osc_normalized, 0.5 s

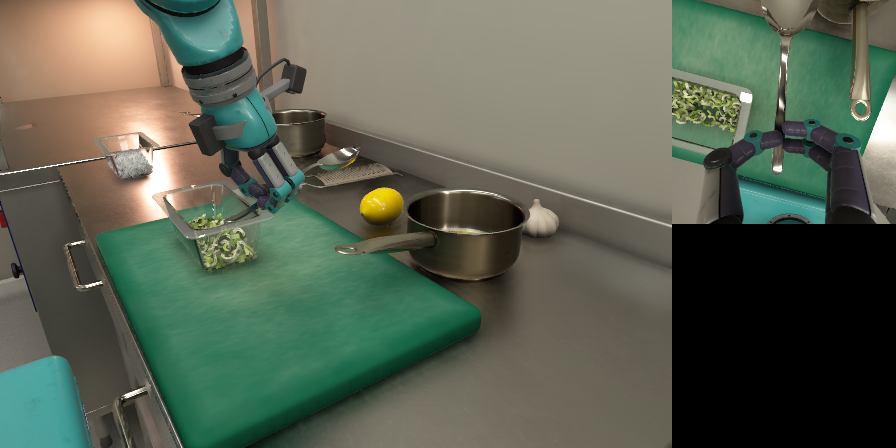R 391 95 1026, 30 12 -95, 29 -96 -3, 0, tips 0 -8 107, 10 5 109, -10 5 108. Camera 196 -343 1208, 49 77 -40, 84 -54 -3

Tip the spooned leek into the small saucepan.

[-0.114, -0.241, 0.034, -0.119, 0.136, 0.736, 1.00, 0.000, 0.000, 0.000, 0.000, 0.000, 0.000, 0.000, 0.000, 0.000]
